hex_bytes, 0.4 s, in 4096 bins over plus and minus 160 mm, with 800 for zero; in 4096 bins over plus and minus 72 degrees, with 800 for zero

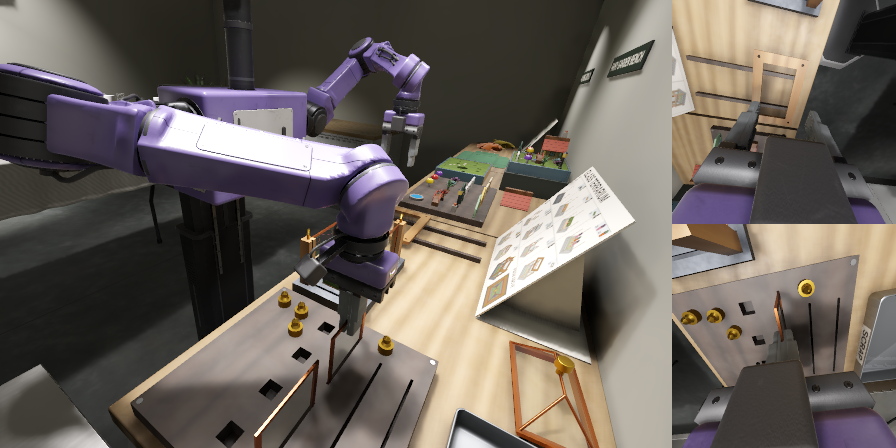R 43 316 333, 0 100 0, 85 0 -53, 2. L 183 185 827, 0 100 0, -85 0 53, 67. Base. Camera 392, 3 43 90, 100 -7 0

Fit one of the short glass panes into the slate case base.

8197EE490801800880FF2800800800800800800495800800800
